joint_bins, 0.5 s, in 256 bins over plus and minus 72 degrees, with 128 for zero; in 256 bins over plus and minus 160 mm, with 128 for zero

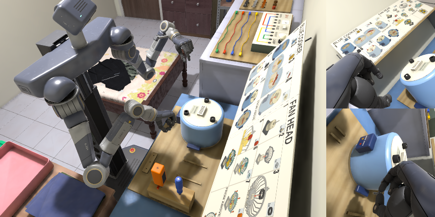R joints 34 47 -78 121 34 -78 -18, 424 -9 169, 47 -12 -87, 23 97 -1, 0, tips 18 36 106, 19 55 108, 7 44 68, -10 41 60, -21 40 54. L joints 89 37 -25 110 101 -98 -39, 364 359 313, 50 -36 -79, -64 46 -62, 22, tips 15 -21 124, 15 -73 126, 7 -44 74, -10 -40 66, -21 -40 59. Torso joints 592. Base. Camera 758 -603 1003, -37 60 -71, 90 42 -10

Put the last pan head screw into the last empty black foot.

87 149 144 103 132 127 142 0 129 129 127 129 127 127 128 128 126 128 129 127 127 129 127 128 128 128 128 128 128 128 60 128 128 128 128 128 128 128 128 128 128 128 128 128 128 128 128 128 128 128
